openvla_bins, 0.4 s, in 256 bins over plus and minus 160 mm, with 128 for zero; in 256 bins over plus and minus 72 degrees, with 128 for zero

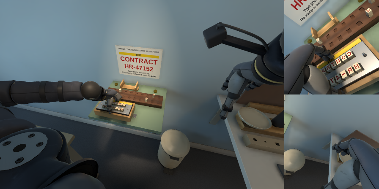R 227 13 311, 0 73 69, 52 -59 62, 96, tips 15 -12 123, 21 106 124, 4 106 125, -13 107 122, -28 104 102. L -159 61 645, -1 73 68, -23 66 -71, 80, tips 15 1 124, 23 -94 125, 6 -96 125, -10 -41 64, -22 -40 58. Camera 1351, 0 -73 -69

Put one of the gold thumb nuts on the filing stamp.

128 128 128 128 128 128 255 128 128 128 128 128 128 128 128 128 128 128 128 128 128 128 128 114 114 128 128 128 212 128 128 128 128 128 128 128 128 128 128 129 129 129 128 129
